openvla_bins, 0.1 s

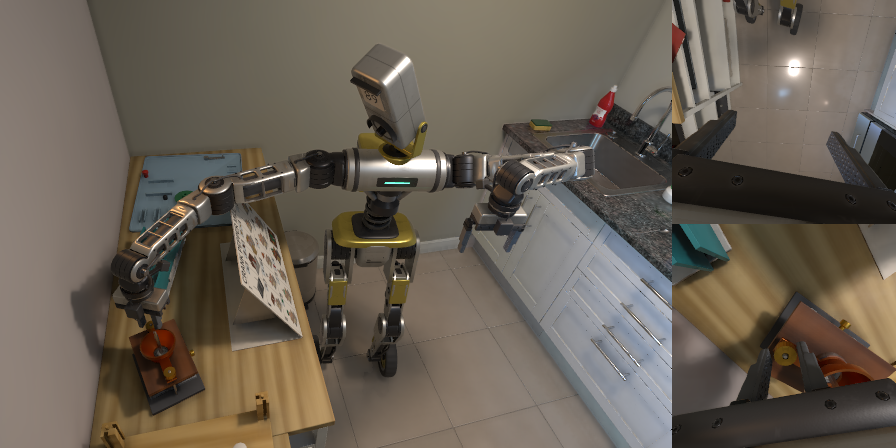R -464 249 1063, -8 75 65, 98 17 -7, 30. L 369 56 1055, -8 75 65, 99 0 13, 110. Base. Camera 1047, 8 -75 -66

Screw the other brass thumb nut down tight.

128 128 128 130 111 113 91 128 128 128 128 128 128 255 128 128 128
